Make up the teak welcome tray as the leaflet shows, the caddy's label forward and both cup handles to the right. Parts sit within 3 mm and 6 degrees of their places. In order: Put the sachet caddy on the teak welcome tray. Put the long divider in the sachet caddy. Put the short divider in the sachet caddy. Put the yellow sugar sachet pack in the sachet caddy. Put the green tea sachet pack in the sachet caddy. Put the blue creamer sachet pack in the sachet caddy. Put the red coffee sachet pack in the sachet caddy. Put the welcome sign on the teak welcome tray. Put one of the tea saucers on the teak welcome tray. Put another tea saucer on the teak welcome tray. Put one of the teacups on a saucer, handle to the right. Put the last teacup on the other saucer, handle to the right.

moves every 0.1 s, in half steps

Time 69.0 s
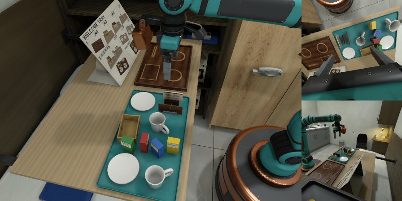C549 R514612384500600500474500403110

R502498499
E490490
E465465
E433434
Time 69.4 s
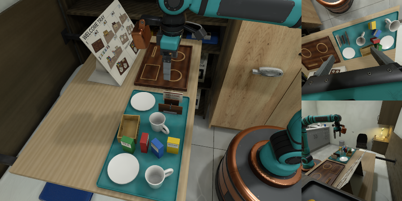C549 R514612384500600500474500403110

E408409
E401403
E416417
E447448
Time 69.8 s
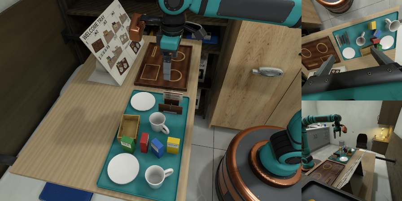C549 R514612384500600500474500403110

hold
hold
hold
hold
hold
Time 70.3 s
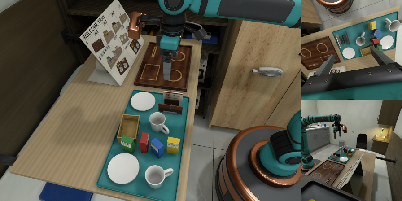C549 R514612384500600500474500403110

hold
E502503
E516520
E541550
E569585
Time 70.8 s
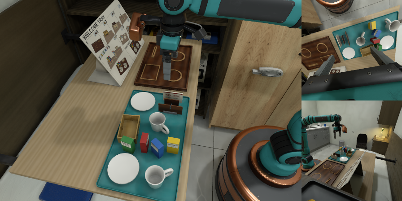C549 R514612384500600500474500403110

E590611
E599622
E593614
E573590
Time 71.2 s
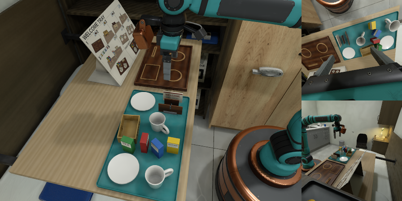C549 R514612384500600500474500403110

E545554
hold
hold
hold
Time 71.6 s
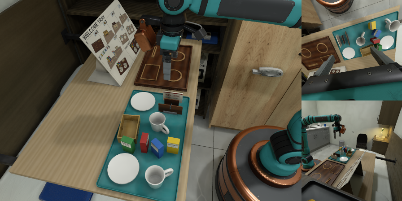C549 R514612384500600500474500403110

hold
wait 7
R495494497500508500487
R486494493500518500500
R465512487500536500500
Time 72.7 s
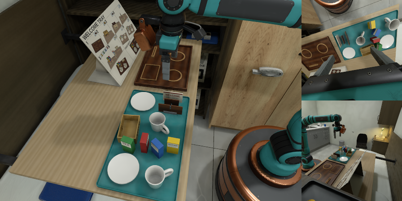C549 R513611384500600500472500404110

R447540479500552500500
R430570472500568500500
R422590470500576500500
R418602467501582502500
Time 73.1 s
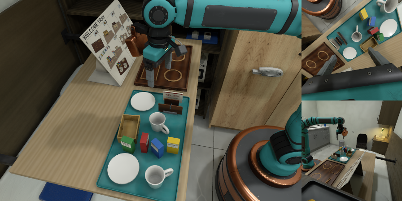C549 R502621380501600500440500420097

R417608465501584502500
R416610463501584501500
R416610466499584502500
R416612464499584502500
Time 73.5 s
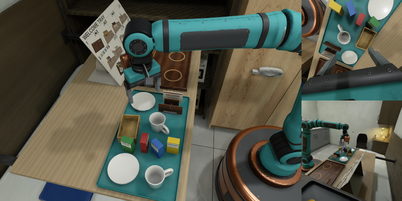C549 R488639374500600500410501456097

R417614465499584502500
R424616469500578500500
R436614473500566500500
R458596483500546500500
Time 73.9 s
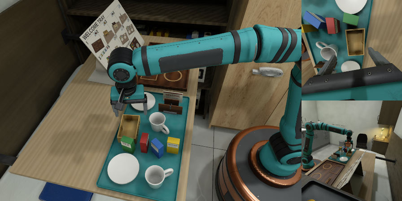C549 R475658369501600500400501499097

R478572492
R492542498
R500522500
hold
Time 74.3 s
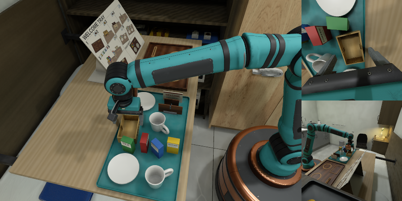C549 R472667368500600500400500509097

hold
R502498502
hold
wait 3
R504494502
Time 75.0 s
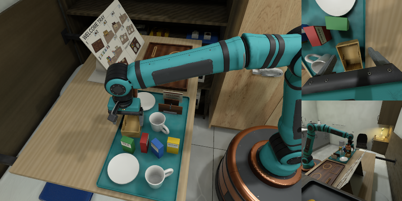C549 R472668368500600500400500509097

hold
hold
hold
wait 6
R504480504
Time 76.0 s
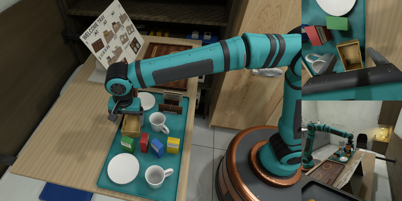C549 R472668368500600500400500509097

R507466511500502500500
R517464531
R523478548
R520504544
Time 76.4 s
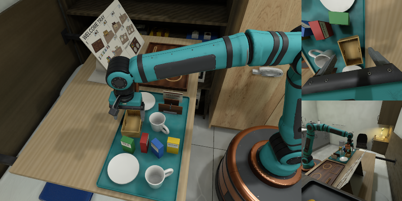C549 R474663371500600500401500510097

R515524527
R507526511
R504518504
hold
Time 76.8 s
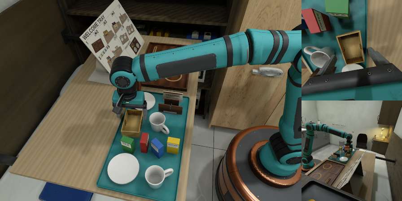C549 R476667375500600500401500510097

hold
hold
hold
R500510502500502502500
R500524502
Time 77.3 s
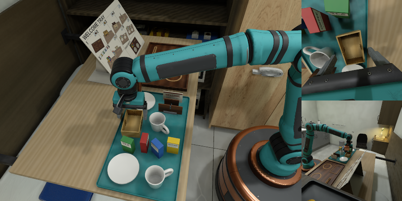C549 R476668375500600500401500510097

R500538502
R502544500
R502540500
R502530500
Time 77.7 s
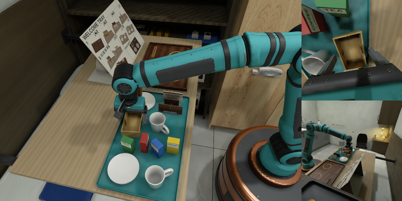C549 R476675375500600500401500511097

hold
hold
R502500502
hold
hold
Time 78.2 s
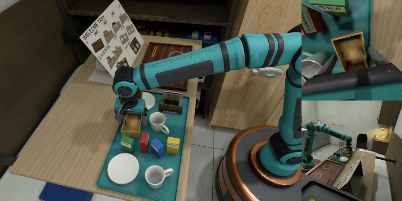C549 R476677375500600500401500511097

R502498502500500500494
hold
hold
R502496500498500500494
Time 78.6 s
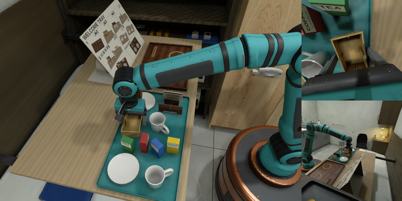C549 R476677375500600500401500511091

hold
R502496500500500500494
hold
R502498502500500500494
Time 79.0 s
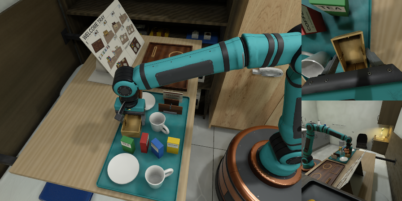C549 R476677375500600500401500511079

R502498502
R502498502500500500494
hold
hold
R502488500
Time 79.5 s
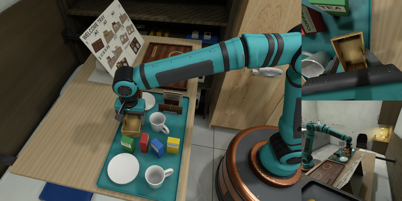C549 R476677375500600500401500511074

R502472500
R506454517
R511440547
R520442586500502502500
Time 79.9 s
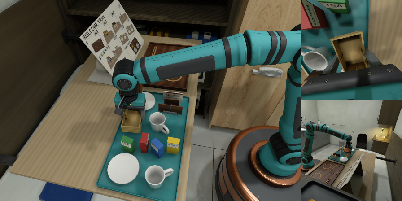C549 R476670379500600500401500511074

R527456622500504500500
R533472647500506500500
R535486659
R537492663500506500500
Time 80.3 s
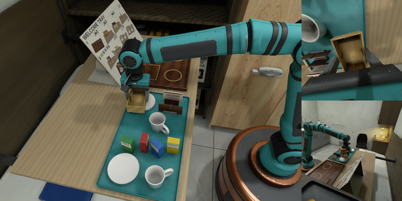C549 R480666398500600500401500513074

R538494664
R537494664502506500500
R536494664
R535496665502506500500
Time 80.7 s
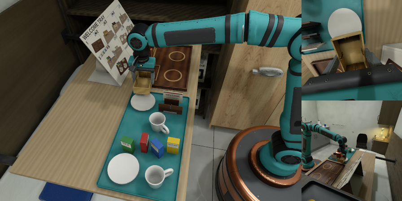C549 R487666428500600499401500516074

R537496664
R535504660502504500500
R534514648502504500500
R528528619502504500500
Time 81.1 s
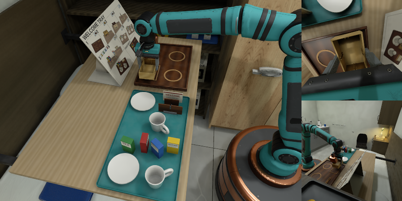C549 R492667453500600499402500519074

R519538578
R510536539
hold
R502508502
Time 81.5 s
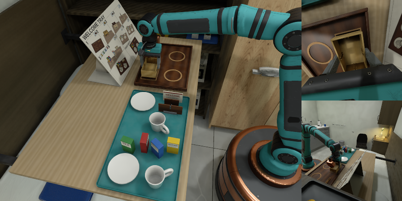C549 R494672461500600500402500520074

hold
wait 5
R499498496
hold
hold
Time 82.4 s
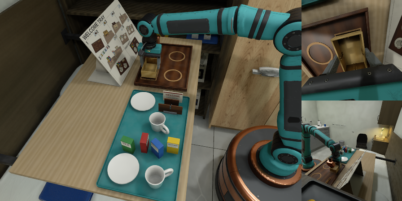C549 R493673461500600500402500520074

hold
R502496498
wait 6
R502504498
R500512498500502500500
R500516498
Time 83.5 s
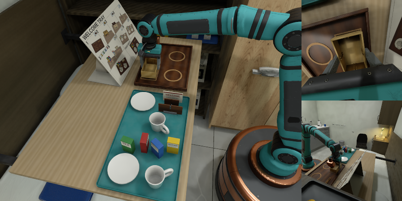C549 R493673461500600500402500520074

R500516498
R502510498
R502504498
hold
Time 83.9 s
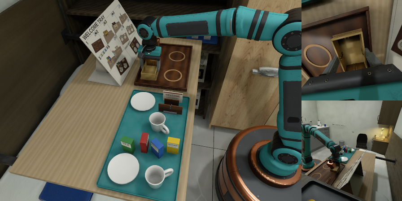C549 R493676461500600500402500521074

hold
R502498498500500500510
hold
hold
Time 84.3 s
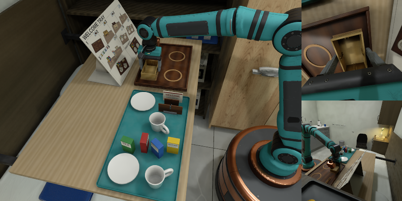C549 R493676460500600500402500521084

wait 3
R502482500
R502466498
R503442493500496500500
R507430482500488500500
